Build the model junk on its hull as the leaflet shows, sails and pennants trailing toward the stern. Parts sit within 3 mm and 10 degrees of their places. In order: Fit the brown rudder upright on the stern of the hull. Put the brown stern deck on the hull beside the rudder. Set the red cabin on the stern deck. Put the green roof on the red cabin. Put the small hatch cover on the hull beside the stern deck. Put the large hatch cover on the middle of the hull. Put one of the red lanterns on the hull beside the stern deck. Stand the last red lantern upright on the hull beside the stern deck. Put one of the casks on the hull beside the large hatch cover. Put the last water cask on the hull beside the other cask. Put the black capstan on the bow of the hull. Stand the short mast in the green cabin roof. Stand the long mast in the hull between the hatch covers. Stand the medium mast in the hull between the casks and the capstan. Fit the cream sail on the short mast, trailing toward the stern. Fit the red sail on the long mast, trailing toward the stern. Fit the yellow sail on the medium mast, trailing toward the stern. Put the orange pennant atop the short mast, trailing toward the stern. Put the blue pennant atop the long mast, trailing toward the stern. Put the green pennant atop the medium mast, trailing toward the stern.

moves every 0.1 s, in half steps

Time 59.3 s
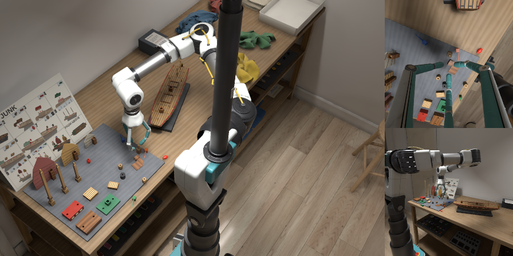C549 R459856530500600500572500430032t500478700i519511700m481511700e523761585

R497574492e484530497
R498544496e499524501
Re506516503
hold
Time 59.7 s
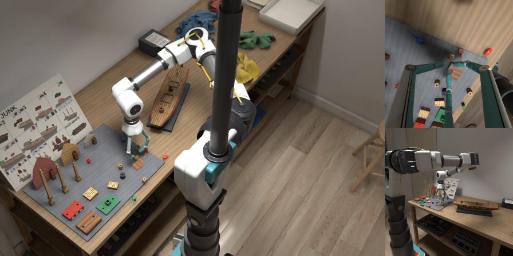C549 R458866529500600500572500430032t500478700i519511700m481511700e521765584

hold
hold
hold
hold
R500512497
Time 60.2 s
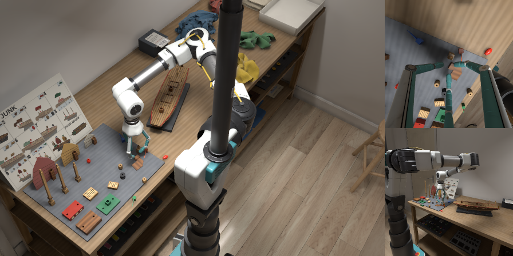C549 R458866529500600500572500430032t500478700i519511700m481511700e521765584

R500528497
R501538499
R501536499
R501524499
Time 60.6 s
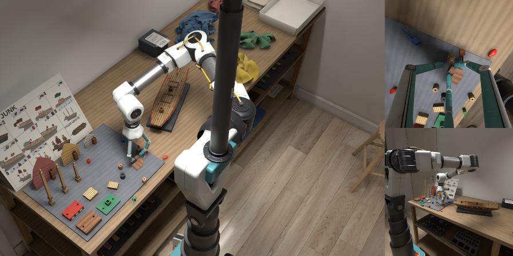C549 R458872529500600500572500430032t500478700i519511700m481511700e520768584

hold
hold
Rt500504500i497498500m503498500
Rt500506500i495497500m505497500
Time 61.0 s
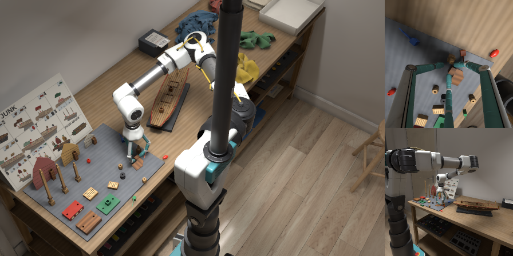C549 R458873529500600500572500430027t500480700i518510700m482510700e520769584

Rt500506500i495497500m505497500
Rt500502499i498499499m502499499
Rt500504499i494497498m506497498
Rt500504499
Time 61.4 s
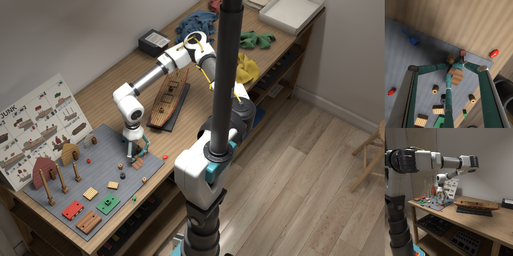C549 R458873529500600500572500430020t500485699i515508699m485508699e520769584

hold
hold
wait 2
R501478496
R501458496
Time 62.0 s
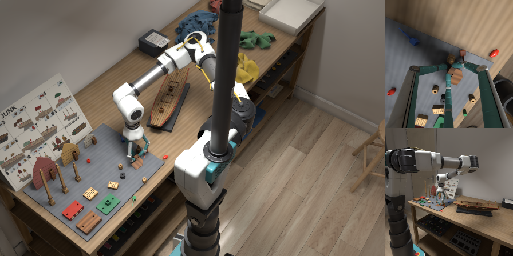C549 R458873529500600500572500430017t500488699i515507699m485507699e520769584

R505432494e513460504
R512424489501498501500e517454505
R538442475503490503500e524466506
R567474461504482504500e529484507
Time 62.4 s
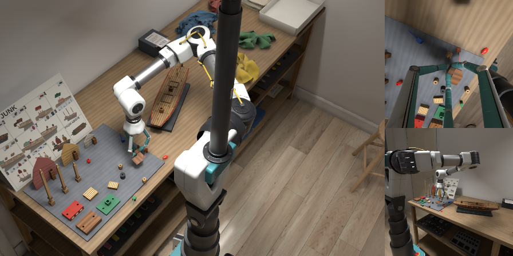C549 R460862528499600501573501431017t500488699i515507699m485507699e523762585

R580512453504478504500
R577538456504480504500
R552550469503486503500
R527548482
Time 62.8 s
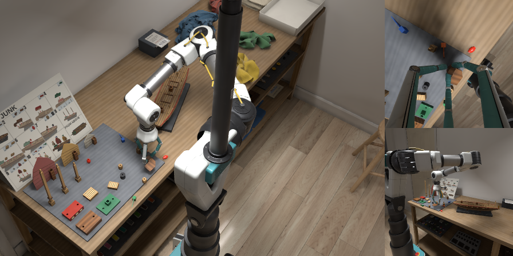C549 R472866521496600503580505440017t500488699i515507699m485507699e525764586

R511532491
R504516496
hold
hold
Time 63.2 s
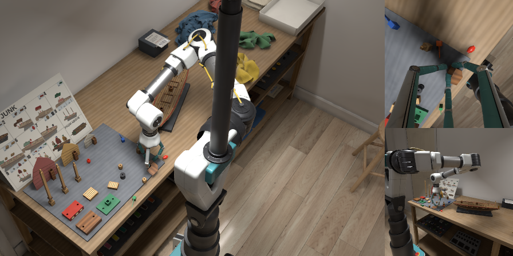C549 R474871520496600503581505441017t500488699i515507699m485507699e524767586

hold
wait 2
R500500497498500496500
R501502499495500493500
R501506499494500492500
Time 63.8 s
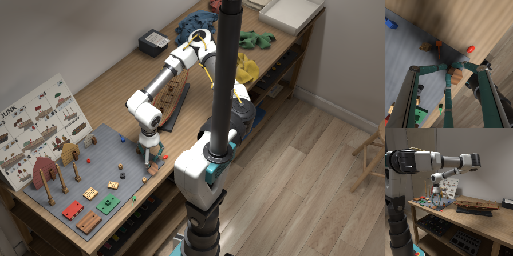C549 R474871520498600502581503441017t500488699i515507699m485507699e524767586

R501510499
R501512496
R501514496
R500510497
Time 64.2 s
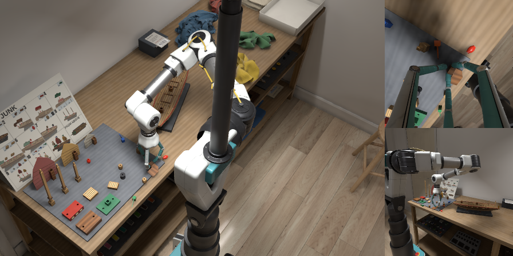C549 R474873520500600500581500441017t500488699i515507699m485507699e524769586

hold
hold
hold
hold
Rt500499500
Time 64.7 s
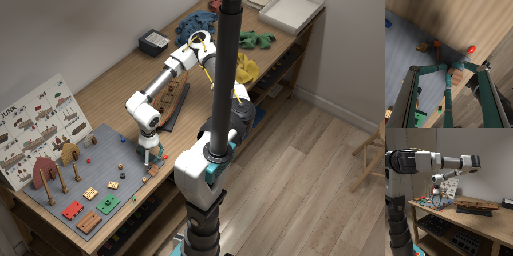C549 R474874520500600500581500441016t500488699i515507699m485506699e524769586

Rt500496500i499501499m501501499
Rt500492501i503503500m498503500
Rt500492501i504504500m496504500
Ri504504501m496504501
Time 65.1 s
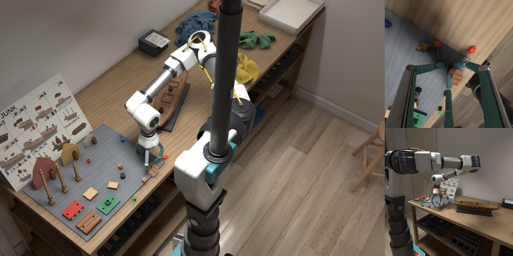C549 R474874520500600500581500441028t500480699i518510699m482510699e524769586

Ri502502500
Rm500501500
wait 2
R500482497
R500468497
R500456497e510472501
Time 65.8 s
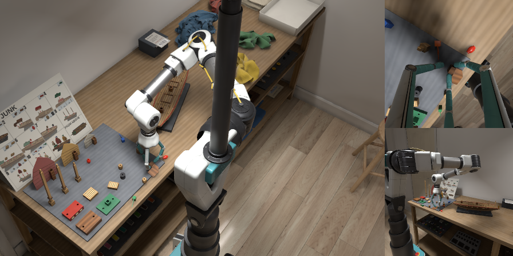C549 R474872520500600500581500441030t500479700i519511699m482511699e525768586

R501458496
R500470497
hold
hold
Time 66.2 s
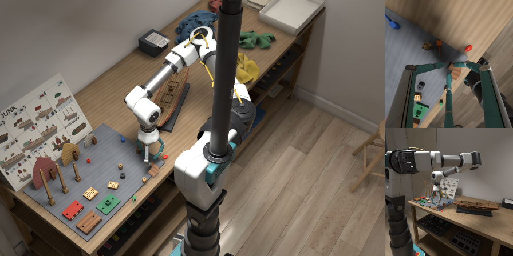C549 R474867520500600500581500441030t500479700i519511699m482511699e525765586

hold
hold
R500492497e516518503
R500478497e530538505
R500460497e540548503
